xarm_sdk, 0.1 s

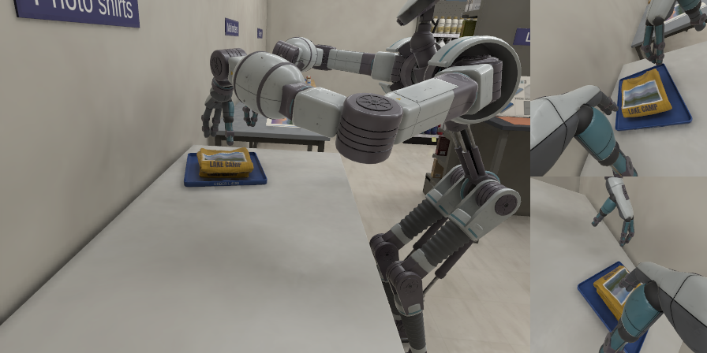R 620 -178 215, -12 -4 -99, 88 45 -12, 119, tips 22 -14 152, 30 128 154, 6 130 155. L 786 64 205, -1 4 -100, -48 88 4, 119, tips 21 14 152, 30 -128 154, 6 -130 155. Base. Camera 716 1185 494, -7 -93 -36, -100 6 3
right.set_servo_cartesian([619.5, -177.9, 215.5, -172.8, -1.2, 116.7])
right.set_gripper_position(850)
right.move_thumb(21.9, -13.8, 151.8)
right.move_index(29.8, 127.6, 154.3)
right.move_middle(5.6, 130.2, 154.7)
left.set_servo_cartesian([786.4, 63.8, 205.2, 177.9, 0.7, -151.4])
left.set_gripper_position(850)
left.move_thumb(21.0, 13.6, 151.8)
left.move_index(29.7, -127.6, 154.3)
left.move_middle(6.2, -130.2, 154.5)
base.move(0.0, 0.0, 0.0)

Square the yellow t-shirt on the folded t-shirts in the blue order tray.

right.set_servo_cartesian([615.2, -207.3, 223.5, -172.2, -0.3, 108.7])
right.set_gripper_position(846)
right.move_thumb(21.8, -14.1, 152.1)
right.move_index(29.9, 129.8, 154.0)
right.move_middle(5.7, 129.9, 154.6)
left.set_servo_cartesian([781.9, 66.5, 212.2, 177.2, 1.1, -147.9])
left.move_thumb(21.0, 13.8, 152.1)
left.move_index(29.7, -129.8, 154.0)
left.move_middle(6.3, -130.5, 154.5)
